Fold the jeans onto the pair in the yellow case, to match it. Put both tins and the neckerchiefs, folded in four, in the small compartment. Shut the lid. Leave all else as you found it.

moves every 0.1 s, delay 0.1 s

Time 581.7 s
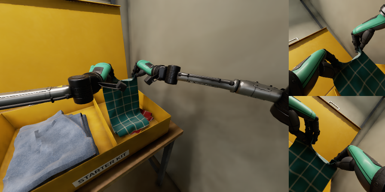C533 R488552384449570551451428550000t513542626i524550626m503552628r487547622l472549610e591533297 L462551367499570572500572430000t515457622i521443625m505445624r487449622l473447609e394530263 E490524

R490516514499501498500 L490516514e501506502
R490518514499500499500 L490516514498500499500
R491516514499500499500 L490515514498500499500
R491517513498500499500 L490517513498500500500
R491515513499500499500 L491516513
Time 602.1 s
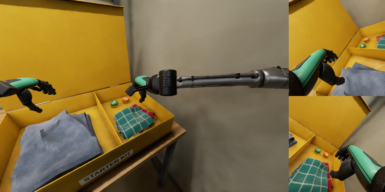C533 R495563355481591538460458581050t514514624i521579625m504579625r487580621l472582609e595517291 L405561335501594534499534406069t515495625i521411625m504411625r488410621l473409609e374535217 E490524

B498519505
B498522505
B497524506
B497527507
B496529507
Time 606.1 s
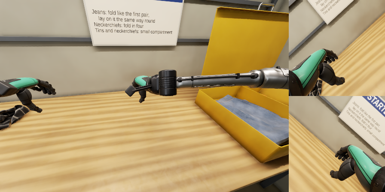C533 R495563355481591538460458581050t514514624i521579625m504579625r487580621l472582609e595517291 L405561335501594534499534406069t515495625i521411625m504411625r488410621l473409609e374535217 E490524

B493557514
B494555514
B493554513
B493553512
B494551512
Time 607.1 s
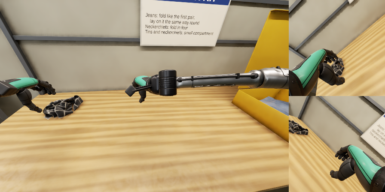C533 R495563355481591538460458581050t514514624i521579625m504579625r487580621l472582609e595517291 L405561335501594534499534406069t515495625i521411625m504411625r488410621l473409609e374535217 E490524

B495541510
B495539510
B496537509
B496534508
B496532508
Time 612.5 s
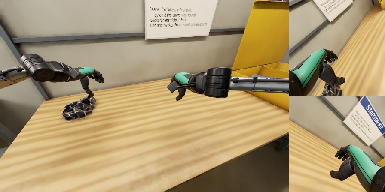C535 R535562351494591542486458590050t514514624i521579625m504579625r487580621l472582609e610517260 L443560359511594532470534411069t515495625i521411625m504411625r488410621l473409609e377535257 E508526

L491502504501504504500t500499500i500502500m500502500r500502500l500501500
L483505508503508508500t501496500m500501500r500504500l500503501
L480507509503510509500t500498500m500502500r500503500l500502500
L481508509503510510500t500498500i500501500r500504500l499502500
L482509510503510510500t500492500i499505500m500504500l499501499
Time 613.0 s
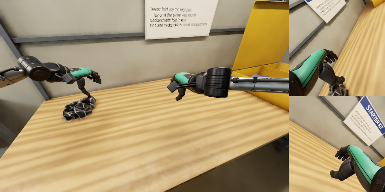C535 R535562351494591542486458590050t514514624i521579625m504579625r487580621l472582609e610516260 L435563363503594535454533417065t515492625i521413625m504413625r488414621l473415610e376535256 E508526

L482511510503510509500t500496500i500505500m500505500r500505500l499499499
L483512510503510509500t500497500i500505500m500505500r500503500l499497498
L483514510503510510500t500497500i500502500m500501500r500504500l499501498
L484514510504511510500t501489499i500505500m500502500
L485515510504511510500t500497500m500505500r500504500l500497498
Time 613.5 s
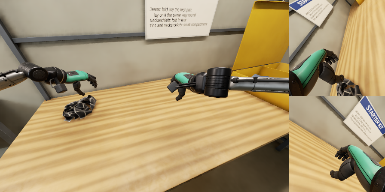C535 R535562351494591542486458590050t514514624i521579625m504579625r487580621l472582609e610516260 L425569369494591541434527430051t515484624i521419625m504417625r488420621l473419610e377536257 E508526

L486515511503510510500t500499500i500504500l500501499
L486516511503510510500t500499500m500501500r500503500l500504500
L486518511503510510500t500491499i500504500m500501500
L487519512503510509500t499500500i500501500r500503500l500503500
L487522512503510509500t500496499i500504499m500504499l500502500
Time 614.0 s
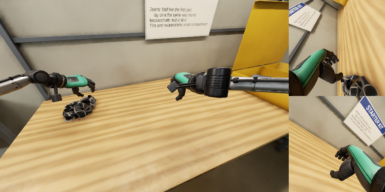C535 R535562351494591542486458590050t514514624i521579625m504579625r487580621l472582609e610516260 L418579376487587548418517446039t515478624i521425625m504422625r488424621l472422609e379537261 E508526

L487524513504510510500t500502501i500502500m500502500l500502500
L488526513504510510500t500499500i500501500m500501500r500501500l500502500
L489527512503510510500t500494499i500503500m500501500r500502500l500502500
L490527511503510510500t501500500i500501500m500504500e507504512
L493525510503510509500t500496500i500502500m500501500l500502500
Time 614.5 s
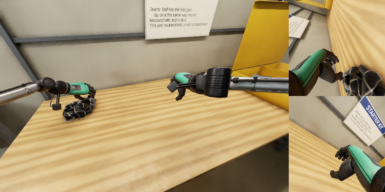C535 R535562351494591542486458590050t514514624i521579625m504579625r487580621l472582609e610516260 L411593382481581556407504463034t515475624i521428625m504425625r488427621l473424609e382540268 E508526

L494523509502506506500t500503501m500501500l500501500
L495522508t500499500r500501500l500501500
L497521507t500502500m500503500
L498519505
L499512503
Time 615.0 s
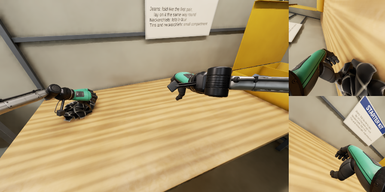C535 R535562351494591542486458590050t514514624i521579625m504579625r487580621l472582609e610516260 L409604387480579558405500468034t515477624i521429625m504428625r488428621l473426609e386544273 E508526

hold
hold
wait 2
E502500
E518500
E545500
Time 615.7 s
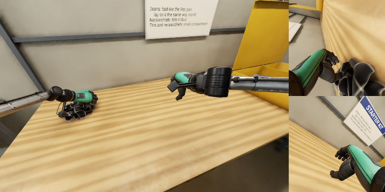C535 R536562351494591542487458590050t514514624i521579625m504579625r487580621l472582609e610516259 L410605388481579558405500468034t515477624i521429625m504429625r488428621l473426609e386545274 E508526

E571500
E581500
E568500
hold
hold
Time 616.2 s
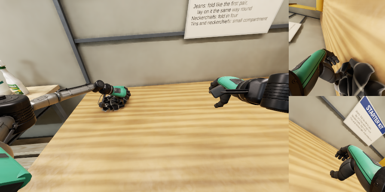C534 R575563332508591542517458589050t514514624i521579625m504579625r487580621l472582609e615517221 L468606409501579561400500501034t515477624i521429625m504429625r488428621l473426609e408545309 E528526

hold
hold
hold
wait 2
L502503501r500501500l500501500
L505507502r500502500l500502500
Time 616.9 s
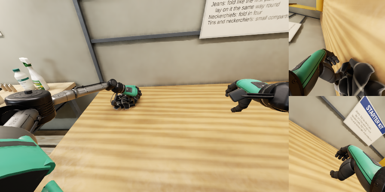C534 R579563329510591541521458588050t514514624i521579625m504579625r487580621l472582609e614517217 L475606410503579561400500505034t515477624i521429625m504429625r488428621l473426609e412545313 E530526

L506509503t500496500i500502500m500501500r500506500l500506500
L505509504t500499500i500501500r499500500l500501500
L503510505t500496500i500502500r500504500l500504500
L502510505t500501500i500499500r500497500l500497500
L501509504i500499500
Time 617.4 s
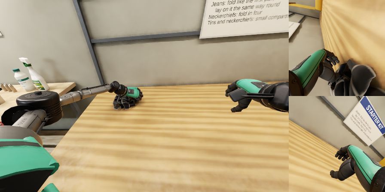C534 R579563329510591541521458588050t514514624i521579625m504579625r487580621l472582609e614517217 L478612412503579561400500505030t515475624i521430625m504430625r488432621l472430609e416548315 E530526

L500507504t500499500i500502500m500502500r499500500l500499500
L499504503t500497500i500502500m500501500r500505500l500505500
L498501501t500491498i500504499m500502499
L497501500t501485496i500507498m500503499r500504500l500504500
L496501500i500507498m500503499l500502500
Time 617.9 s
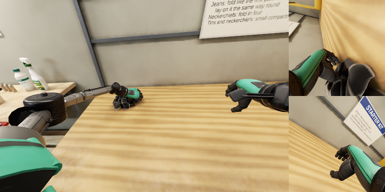C534 R579563329510591541521458588050t514514624i521579625m504579625r487580621l472582609e614517217 L477614414503579561400500505019t515467623i521434624m504432624r488435621l472433609e418550316 E530526

L496500501t501490497i500506499m500503499
L497500500t500500501i500501500m500501500r500502500l500502500
L497499500t499504502i500499501
L497499500t499504502i500499501m500501501r500502500l500502500
L497500500t500501501i500501501r500502500l500502500
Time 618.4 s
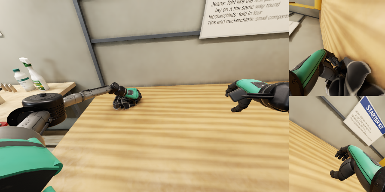C534 R579563329510591541521458588050t514514624i521579625m504579625r487580621l472582609e614517217 L476614414503579561400500505012t516463622i521437624m504434624r487437621l472435609e417550315 E530526

L498500500t500499500i500502500m500502500l500502500
Lt500498500i500503500m500502500r500502500l500502500
L499500500m500502500r500502500l500502500
Lt500498500i500502500m500502500r500502500l500502500
Lt500497500i500503500m500502500r500502500l500502500
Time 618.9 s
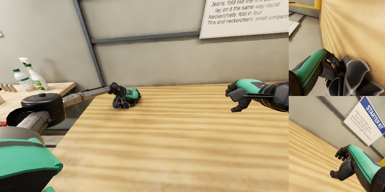C534 R579563329510591541521458588050t514514624i521579625m504579625r487580621l472582609e614517217 L475613414503579561400500505008t516461622i521439625m504437625r487440621l472438609e417550315 E530526

Lt500497499i500503499m500502500r500502500l500502500
Lt500496499i500503499m500502500r500502500l500502500
Lt500498500m500502500r500502500l500502500
Lt500499500
Lr500501500l500501500
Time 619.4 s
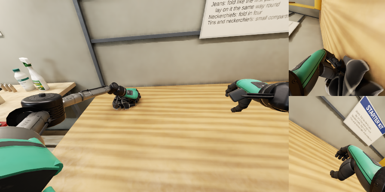C534 R579563329510591541521458588050t514514624i521579625m504579625r487580621l472582609e614517217 L475614414503579561400500505002t516458622i521442624m504440625r487443621l472441609e417550315 E530526

Lt500499500i500502500m500501500r500501500l500501500
Lr500501500
Lm500501500r500501500l500501500
Lt500498499i500502500m500502500r500501500l500501500
L499498499t500497499r500501500l500501500
L499490498r500501500l500501500
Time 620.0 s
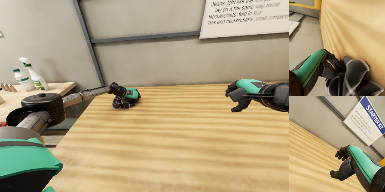C534 R579563329510591541521458588050t514514624i521579625m504579625r487580621l472582609e614517217 L475613413503579561400500505001t516458622i521443625m504442625r487445621l472443609e416550315 E530526

L500480496i500502499r500501500l500501500e492487497
L501474495i500503499r500501500l500501500
L501473495
L501473495498499497500
L500472496496498493500
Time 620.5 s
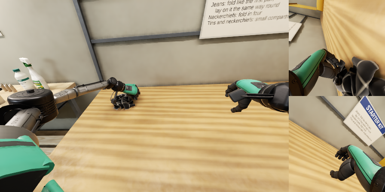C533 R579563329510591541521458588050t514514624i521579625m504579625r487580621l472582609e614517217 L475601411504579561400502505001t516458623i521443624m504442625r487446621l472444609e412544313 E530526

L500471497495498491500
L500471497496498491500
L500470497496498491500
L500470496495498491500
L501470496495498491500
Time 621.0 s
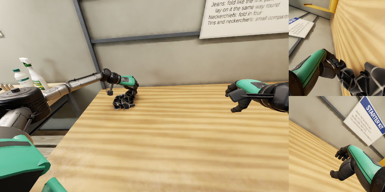C533 R579563329510591541521458588050t514514624i521579625m504579625r487580621l472582609e614517217 L476585409515583554402518500001t516458623i521443624m504442625r487446621l472444609e408541311 E530526

L501470495495498491500e494492495
L501470493495498490500e493492495
L501469492494497489500
L502470490494497489500
L503468489494497488500
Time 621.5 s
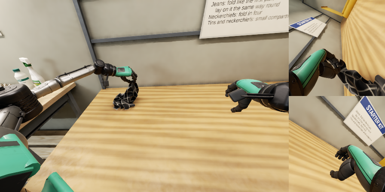C534 R579563329510591541521458588050t514514624i521579625m504579625r487580621l472582609e614517217 L477569405529584547407536493001t516458623i521443624m504442625r487446621l472444609e405538308 E530526

L503469487494497488500
L504469485494497488500
L505468483494497488500
L506468483494497488500
L507469483494497488500
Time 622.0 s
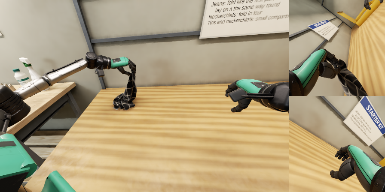C534 R579563329510591541521458588050t514514624i521579625m504579625r487580621l472582609e614517217 L480552397544580540418554482000t516458623i521443624m504442625r487446621l472444609e399537303 E530526

L508470483494498489500
L509471483494498489500
L510472483494497488500t500496499
L510474483494497488500
L511474484494497488500m500501499
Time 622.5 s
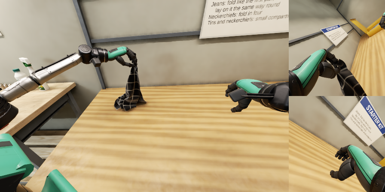C534 R579563329510591541521458588050t514514624i521579625m504579625r487580621l472582609e614517217 L485537387559573534432568471000t515458623i521443625m504442625r487446621l472444609e395536298 E530526

L513476485495498490500r500501500l500501500
L516477485497498492500
L519478484499498492500m500501500
L521479482499498492500
L523480481498498493500
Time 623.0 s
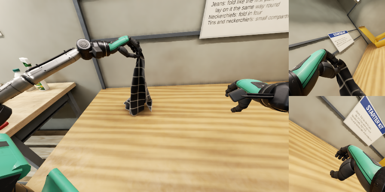C534 R579563329510591541521458588050t514514624i521579625m504579625r487580621l472582609e614517217 L494524378569565532445576465000t515458623i521443625m504443625r487447621l472445609e393536297 E530526

L525480481498498493500
L528480481499498492500
L529481480499498492500
L529482480498499493500e506494508
L529483480498499493500e508493509
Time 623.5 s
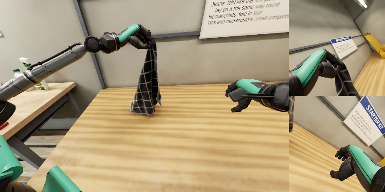C533 R579563329510591541521458588050t514514624i521579625m504579625r487580621l472582609e614517217 L509514368576556533457581460000t515458623i521443625m504443625r487447621l472445609e396535299 E530526

L529483479498498492500e509493510
L529484480498498493500e511496512
L529482481498498493500e514496513
L528483482498498492500
L527481481499498492500
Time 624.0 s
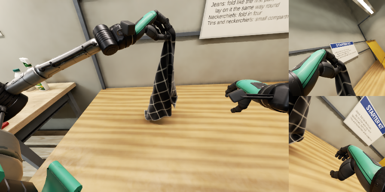C534 R579563329510591541521458588050t514514624i521579625m504579625r487580621l472582609e614517217 L525505358582547534469585456000t515458623i521443625m504443625r487447621l472445609e402532306 E530526

L525481481498498492500
L523480482498498492500
L521481483498497492500
L518481484499497492500
L516480485499498492500
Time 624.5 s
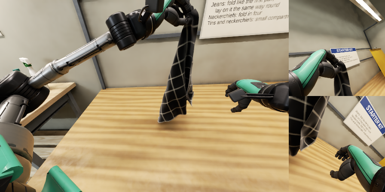C533 R579563329510591541521458588050t514514624i521579625m504579625r487580621l472582609e614517217 L537494348586536536484586453000t515458623i521443625m504443625r487447621l472445609e413532314 E530526

L513479486497498492500
L510479486494497492500
L509479485493497491500e519492508
L508478485493498491500
L507478485493498491500
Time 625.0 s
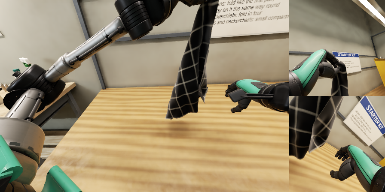C533 R579563329510591541521458588050t514514624i521579625m504579625r487580621l472582609e614517217 L543483341589526537499582443000t515458623i521443625m504443625r487447621l472445609e424529319 E530526

L506477486493497491500
L505477486494497492500
L504477486494497492500
L502476485493497491500e521485502
L501477486493497491500
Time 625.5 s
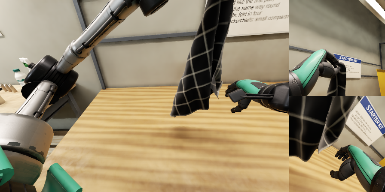C533 R579563329510591541521458588050t514514624i521579625m504579625r487580621l472582609e614517217 L546470333591516539515573434000t515458623i521443625m504443625r487447621l472445609e435524322 E530526

L500484490496498494500
hold
hold
hold
hold
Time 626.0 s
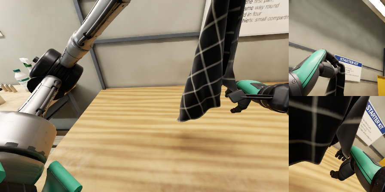C533 R579563330510591541521458588050t514514624i521579625m504579625r487580621l472582609e614517217 L546466331591513540520570431000t515458623i521443625m504443625r487447621l472445609e438522322 E530526

hold
E494498
E473487
E443473
L500499500 E418461
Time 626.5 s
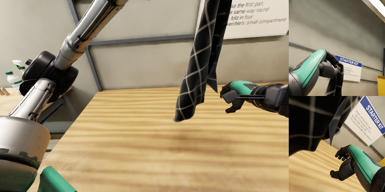C531 R569564336506591542512458590050t514514624i521579625m504579625r487580621l472582609e615518227 L536467335587513548526570434000t515458623i521443625m504443625r487447621l472445609e430523315 E525523

E412458
E428466
hold
hold
hold
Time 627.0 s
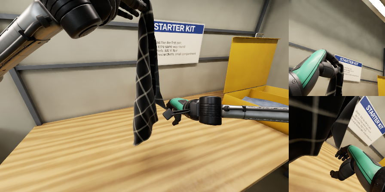C523 R529567352492591542482458589050t514514624i521579625m504579625r487580621l472582609e608521264 L498470339566513574547570446000t515458623i521443625m504443625r487447621l472445609e405526286 E505514

hold
hold
hold
hold
hold
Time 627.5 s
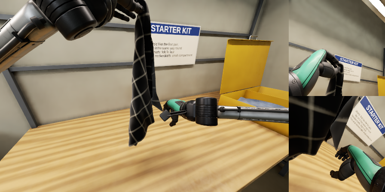C523 R528567352492591542482458589050t514514624i521579625m504579625r487580621l472582609e608521265 L497470339566513574547570446000t515458623i521443625m504443625r487447621l472445609e404526286 E505514

hold
hold
hold
hold
hold
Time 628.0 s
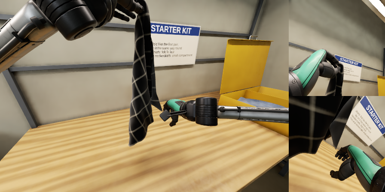C523 R528567352492591542482458589050t514514624i521579625m504579625r487580621l472582609e608521265 L497470339566513574547570446000t515458623i521443625m504443625r487447621l472445609e404526286 E505514

hold
hold
hold
hold
hold
hold
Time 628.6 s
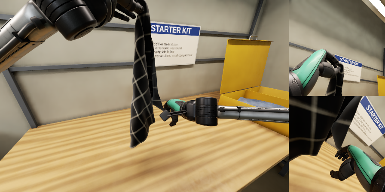C523 R528567352492591542482458589050t514514624i521579625m504579625r487580621l472582609e608521265 L497470339566513574547570446000t515458623i521443625m504443625r487447621l472445609e404526286 E505514

hold
hold
hold
hold
hold
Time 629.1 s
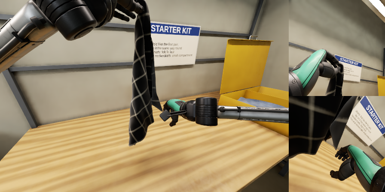C523 R528567352492591542482458589050t514514624i521579625m504579625r487580621l472582609e608521265 L497470339566513574547570446000t515458623i521443625m504443625r487447621l472445609e404526286 E505514

hold
R514499499500502505500
R528498498501503511500
R534498497501503514500 L501499500
R532498497501503513500 L501499501
